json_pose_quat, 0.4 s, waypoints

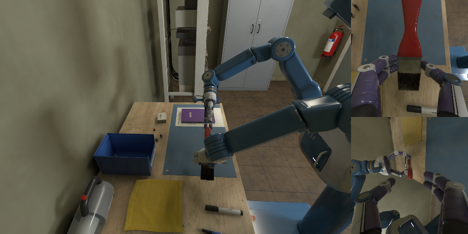R 585 -93 189, 6 85 -52, -1 -52 -85, 60, tips 0 -39 146, 12 38 147, -12 38 147. L 595 53 106, 3 -53 -85, -100 4 -6, 45, tips 0 31 145, 12 -31 146, -12 -31 146. Camera 672 555 683, 8 -81 -58, -100 -7 -3
{"right": {"position": [0.585, -0.093, 0.189], "rotation": [0.488, -0.872, 0.018, -0.023], "gripper": 0.060, "thumb": [0.000, -0.039, 0.146], "index": [0.012, 0.038, 0.147], "middle": [-0.012, 0.038, 0.147]}, "left": {"position": [0.595, 0.053, 0.106], "rotation": [0.176, 0.660, -0.700, 0.210], "gripper": 0.045, "thumb": [0.000, 0.031, 0.145], "index": [0.012, -0.031, 0.146], "middle": [-0.012, -0.031, 0.146]}}

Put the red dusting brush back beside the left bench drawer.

{"right": {"position": [0.584, -0.103, 0.194], "rotation": [0.487, -0.873, 0.018, -0.023]}, "left": {"position": [0.596, 0.053, 0.106], "gripper": 0.030, "thumb": [0.000, 0.007, 0.137], "index": [0.012, -0.011, 0.141], "middle": [-0.012, -0.012, 0.141]}}
